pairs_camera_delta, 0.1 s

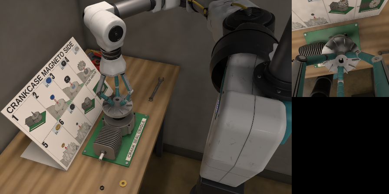R -103 13 904, 0 70 72, 84 -38 37, 25, tips 0 -17 198, 18 11 199, -16 10 199. Base. Camera 815, 0 -70 -71

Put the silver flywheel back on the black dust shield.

position x=+0 y=+4 z=+5 rotation rx=+0.1 ry=+0.0 rz=+0.0 grip=-15 thumb thumb_x=+0 thumb_y=+18 thumb_z=-6 index index_x=-32 index_y=-15 index_z=-14 middle middle_x=+32 middle_y=-13 middle_z=-14 | base forward=+0 left=+0 turn_left=+0.0
